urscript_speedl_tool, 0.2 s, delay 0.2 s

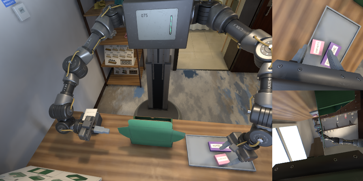R -208 639 352, 98 17 -14, 14 0 99, 0. L 349 741 252, -31 95 -4, -13 0 99, 61. Base. Camera 817, -7 72 69, 99 10 0

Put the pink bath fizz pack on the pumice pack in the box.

speedl(in_tool([0.000, 0.000, 0.000, 0.00, 0.00, 0.00]), a=5) # right
rq_move(255) # right
speedl(in_tool([-0.021, 0.003, 0.080, 0.00, 0.00, 0.00]), a=5) # left
rq_move(113) # left
set_base([0.000, 0.000, 0.00])
